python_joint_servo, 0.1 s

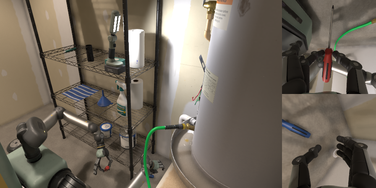R joints 23 18 2 83 -29 -69 56, 707 -377 123, 57 -14 -81, 69 -44 57, 42, tips 0 -31 145, 23 29 147, 0 29 147, -23 29 146. L joints 98 19 -109 101 -39 30 -25, 408 -107 253, -37 -54 -75, 88 -47 -9, 21, tips 0 19 144, 23 -77 145, 0 -19 146, -23 -78 145. Torso joints 25. Camera -194 -815 1355, 73 49 -48, 55 -83 0
right.servo_j([0.399, 0.319, 0.039, 1.457, -0.513, -1.199, 0.978])
right.gripper.move(0.042)
right.move_thumb(0.000, -0.031, 0.145)
right.move_index(0.023, 0.029, 0.147)
right.move_middle(0.000, 0.029, 0.147)
right.move_ring(-0.023, 0.029, 0.146)
left.servo_j([1.703, 0.337, -1.895, 1.769, -0.681, 0.522, -0.432])
left.gripper.move(0.021)
left.move_thumb(0.000, 0.019, 0.144)
left.move_index(0.023, -0.077, 0.145)
left.move_middle(0.000, -0.019, 0.146)
left.move_ring(-0.023, -0.078, 0.145)
torso.move(0.025)

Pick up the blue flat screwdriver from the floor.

right.servo_j([0.436, 0.315, 0.014, 1.408, -0.572, -1.218, 0.729])
right.move_ring(-0.023, 0.028, 0.146)
left.servo_j([1.704, 0.338, -1.894, 1.769, -0.681, 0.523, -0.431])
left.gripper.move(0.006)
left.move_thumb(0.000, -0.009, 0.129)
left.move_middle(0.000, 0.021, 0.121)
